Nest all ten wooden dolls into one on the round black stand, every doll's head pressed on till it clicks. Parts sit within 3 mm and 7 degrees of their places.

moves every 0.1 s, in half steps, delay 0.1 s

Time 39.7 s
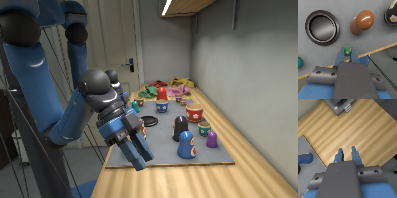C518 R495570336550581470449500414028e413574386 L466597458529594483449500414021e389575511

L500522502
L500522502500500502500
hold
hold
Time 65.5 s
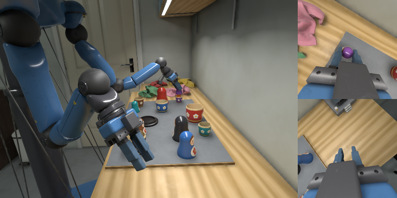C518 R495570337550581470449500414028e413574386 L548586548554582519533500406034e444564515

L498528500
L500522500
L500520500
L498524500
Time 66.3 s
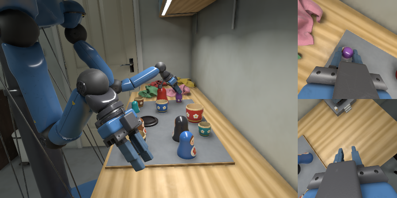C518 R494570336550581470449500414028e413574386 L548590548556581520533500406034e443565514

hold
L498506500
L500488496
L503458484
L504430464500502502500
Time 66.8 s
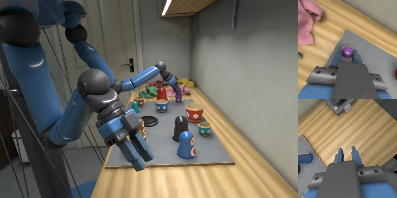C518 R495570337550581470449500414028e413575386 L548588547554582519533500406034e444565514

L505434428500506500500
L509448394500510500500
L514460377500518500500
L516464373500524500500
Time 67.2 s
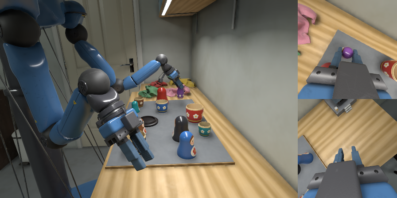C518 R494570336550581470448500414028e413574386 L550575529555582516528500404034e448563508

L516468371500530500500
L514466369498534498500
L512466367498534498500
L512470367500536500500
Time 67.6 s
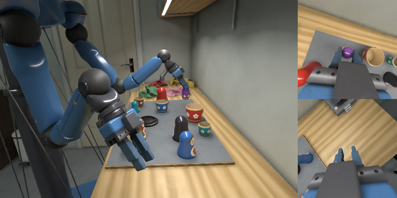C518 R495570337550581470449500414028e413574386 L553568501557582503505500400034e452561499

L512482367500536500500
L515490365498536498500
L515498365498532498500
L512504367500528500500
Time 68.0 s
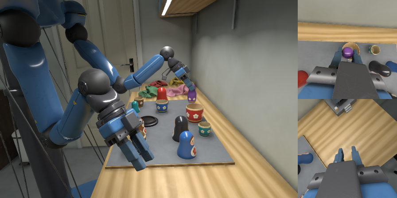C518 R495570336550581470449500414028e413574386 L556565471557582488479500402034e456557490

L510514372500520500500
L510526380498514500500
L508530400
L509528422
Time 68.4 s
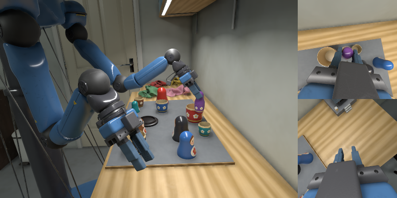C518 R495570336550581470449500414028e413574386 L559569443554582480465500406034e459552480

L505522446500500498500
L504512466
L501506484
L500502494
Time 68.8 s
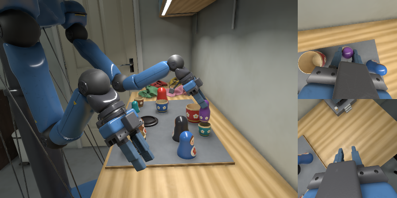C518 R495570336550581470449500414028e413574386 L560573433555581480465500406034e459550476

hold
L500500500
hold
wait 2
L498510502
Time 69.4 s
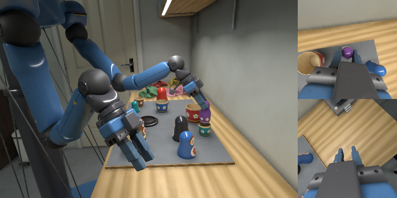C518 R495570336550581470449500414028e413574386 L560573432555581480465500406034e459550476

L498524502
L500540500
L500550500
L500548500
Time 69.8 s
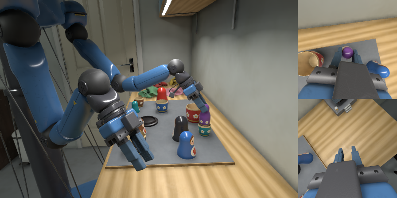C518 R495570336550581470449500414028e413574386 L560580432554581480465500406034e457552476

L498538500
L498528500
L498520500
L500508500
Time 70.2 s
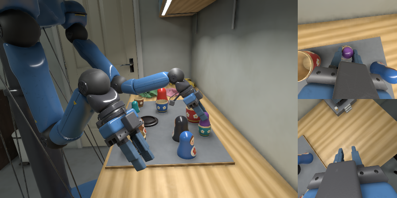C518 R495570336550581470449500414028e413574386 L560588432554581480465500406034e456553477

L500502500500500500513
hold
hold
hold
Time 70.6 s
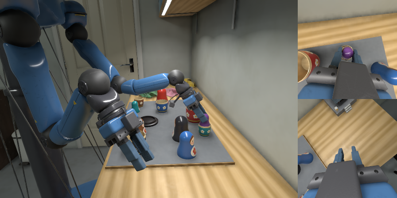C518 R495570336550581470449500414028e413574386 L560589432554581480465500406044e456553477

hold
hold
R500496500 L500496500
R500486500e502484500 L500486500e498486502
R500472500e500468500 L500470500e498470502
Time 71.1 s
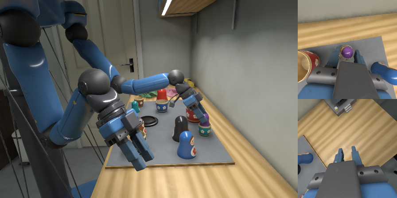C518 R495570336550581470449500414028e414574386 L560589432554581480465500406047e456553477

R500458500e500460500 L500458500e498460502
R498450500e506458496 L498450502e500460502
R498450500e506458496 L500448502e500460502
R500456500e502460498 L500456500e500460500
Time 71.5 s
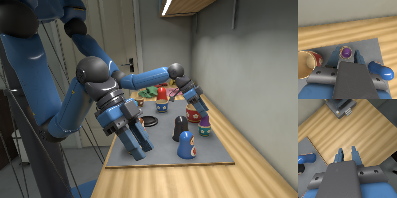C518 R495560336550581470449500414028e415564385 L560579432555581480465500406047e456543477

R500460500e500460500 L500462500e498462500
R500462500e500460500 L500462500e498462502
R500462500e498460502 L500462500e498462502
R500462502e500460502 L498460500e498460502
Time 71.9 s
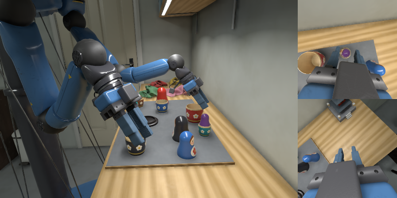C518 R495551336550581470449500414028e415556385 L560570432555581480465500406047e456535477

R498460502e500460500 L498460500e498462502
R498460500e500460500 L500462500e500462502
R500464500e498460502 L500464500e500462502
R500474500e492462505 L500472500e498462502
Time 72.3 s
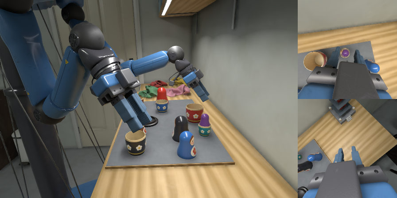C518 R495542336550581470449500414028e414547385 L560561432555581480465500406047e456526477

R500488500e494478504 L500488500e498478502
Re498494502
hold
hold
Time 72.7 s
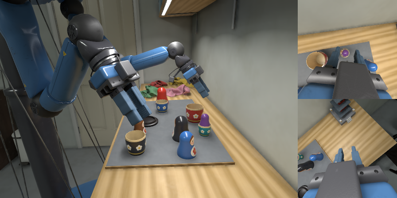C518 R495540337550581470449500414028e413544386 L560559432554581480465500406047e456523477

hold
L487500509
L473504522
L455512541500496500500
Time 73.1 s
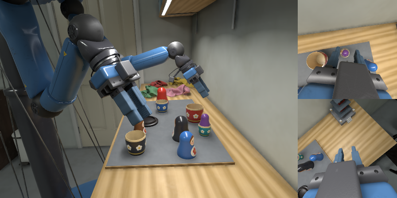C518 R495540336550581470449500414028e413544386 L559559433554581480465500406047e455524477

L440518556500492500500
L423524571500484502500
L413526581500476502500
L408526586500470504500
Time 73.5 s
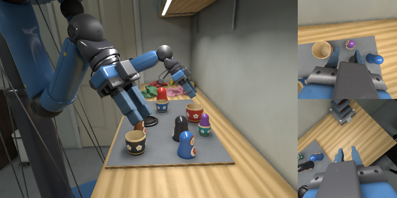C518 R495540336550581470449500414028e413544386 L546563445555582483471500404047e442534485

L408528586502464504500
L408528586502460504500
L408528588500458506507
L408528588500458506500
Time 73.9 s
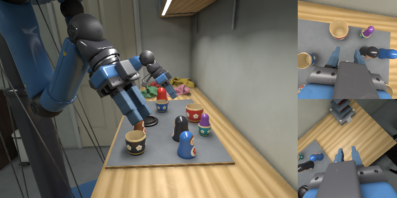C518 R495540336550581470449500414028e413544386 L524569466555583500500500400047e418544495

L406530588500458506500
L406530588500460504500
L406528586500462504500
L407528584500466504500
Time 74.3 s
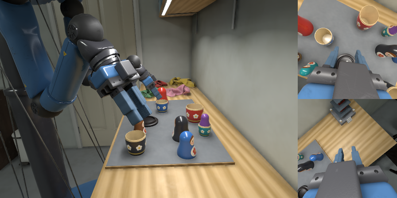C518 R495540336550581470449500414028e413544386 L506575483551585513527499404054e404546501

L407528584500472504500
L411528581500480504500
L417524575500486502500
L430520562
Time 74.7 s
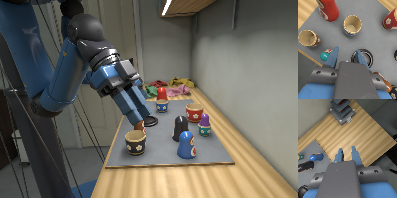C518 R495540336550581470449500414028e413544386 L483582503544587523547500412054e378543507

L447516547
L464510532
L477508521
L487504511
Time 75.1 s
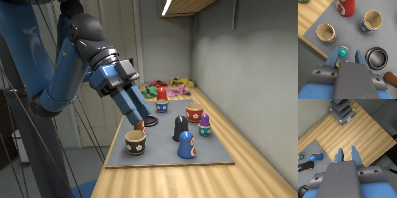C518 R495540336550581470449500414028e413544386 L473585512544587524549500413054e367539505

L496502506
hold
hold
hold
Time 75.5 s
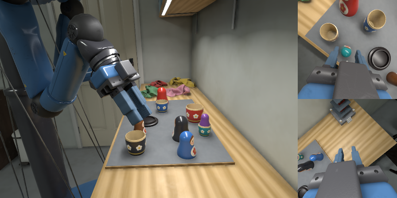C518 R495540336550581470449500414028e413544386 L472585513544587524549500413054e366539504

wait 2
L500512500
L500528500
L498542500
L498550500
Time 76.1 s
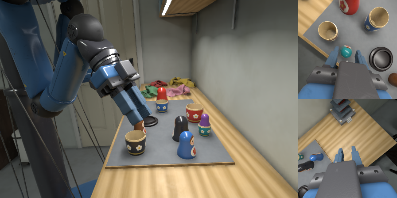C518 R495540336550581470449500414028e413544386 L472591513544587524549500413054e366539504

L500542500
L500528500
L500514500
hold
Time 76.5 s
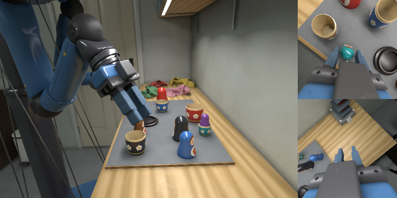C518 R495540336550581470449500414028e413544386 L472598513544587524549500413054e367539504

hold
L500498500500500500460
L500498500500500500460
L500500500500500500460
hold
L500500500500500500460
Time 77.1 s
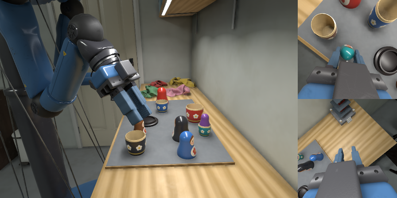C518 R495540336550581470449500414028e413544386 L472598513544587524549500413041e367539504

L500498500500500500490
L500498500500500500490
L500500500500500500490
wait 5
L502482498
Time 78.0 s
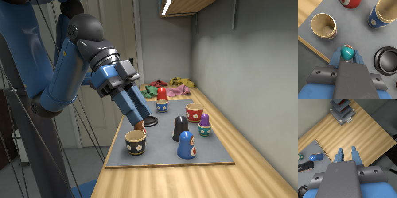C518 R495540336550581470449500414028e413544386 L472598513544587524549500413041e367539504

L506466492
L525456478
L549454459500504500500
L574460437500512500500
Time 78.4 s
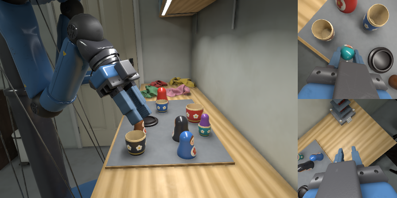C518 R494540336550581470449500414028e413544386 L477589508544587524548500412041e372541506

L589470419500520500500
L596474412500526500500
L598472412500532500500
L596472412498538500500
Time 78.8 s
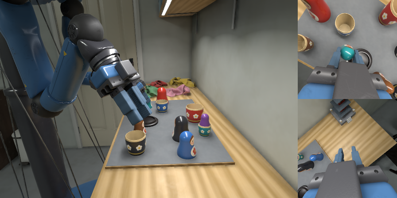C518 R495540336550581470449500414028e413544386 L498583490548586516531501405041e394545504

L594472410498542500500
L594472410500544500500
L596474410500544500500
L596474412498542500500
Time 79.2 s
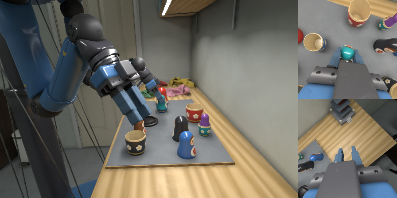C518 R495540336550581470449500414028e413544386 L519577470550587500499501400041e416544497

L596472412498540500500
L594472412500536500500
L592472414500530500500
L591474416498522500500
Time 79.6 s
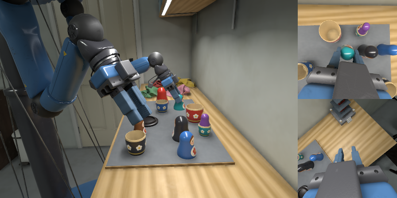C518 R495540336550581470449500414028e413544386 L537572453548587488474501403041e433539490

L587478421498516498500
L574486435
L559494448500502500500
L542498465
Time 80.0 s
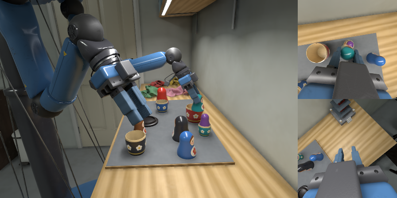C518 R495540336550581470449500414028e413544386 L555568437547587483465500406041e453527480

L525502478
L513504489
hold
L502498500
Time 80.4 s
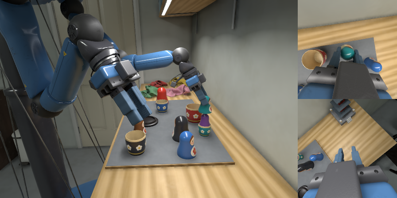C518 R495540336550581470449500414028e413544386 L560568432546587483465500406041e460519475

hold
hold
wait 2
L500514502
L498532500
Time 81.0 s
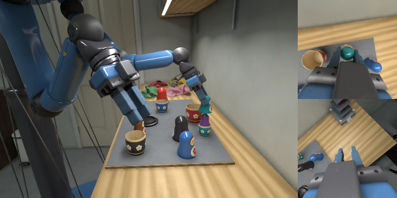C518 R495540336550581470449500414028e413544386 L560569432546587483465500406041e460519475

L498550500
L500562500
L500556500
L498542500
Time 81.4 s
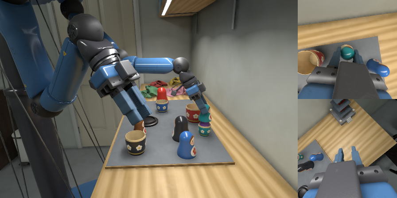C518 R495540336550581470449500414028e413544386 L560581432546587483465500406041e461518475

L498532502
L498526502
L500522500
L498526500
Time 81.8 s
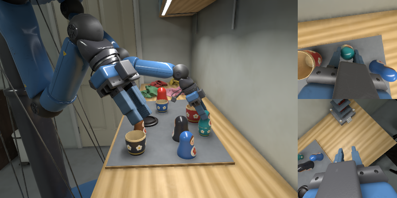C518 R494540337550581470449500414028e413544386 L560586432547586483465500406041e462516474

L498526502
hold
L498526502
hold
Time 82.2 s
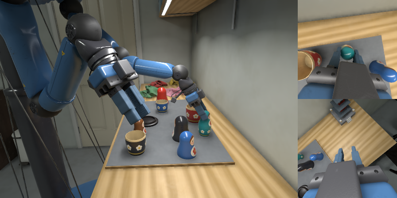C518 R494540337550581470449500414028e413544386 L561586432548586482465500406041e462516474

hold
L496510504
L494490504
L489460511
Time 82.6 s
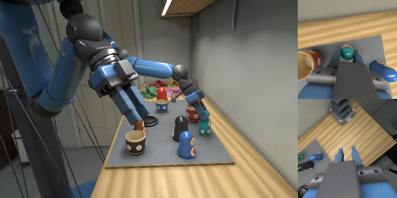C518 R495540336550581470449500414028e413544386 L560586432547587483465500406041e461518475

L483432523
L461436548500494500500
L444450569500488500500
L432462586500478500500
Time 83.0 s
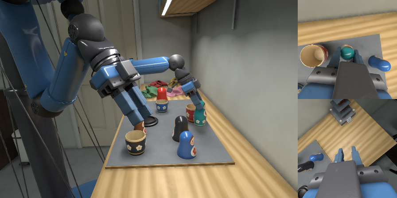C518 R495540336550581470449500414028e414544386 L552573442547587485469500405041e451528481

L426468598500468500500
L423476601500460500500
L423482603500452500500
L423488601500448500500
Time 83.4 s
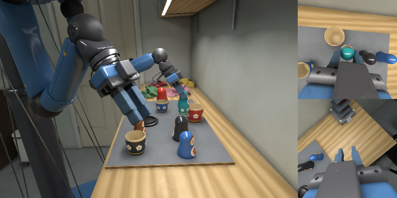C518 R495540336550581470449500414028e413544386 L536568463550587498497500400041e435539490

R498498500 L426490598502446500500
L428490594502446500500
L430492592500446500500
L430492592500446500500
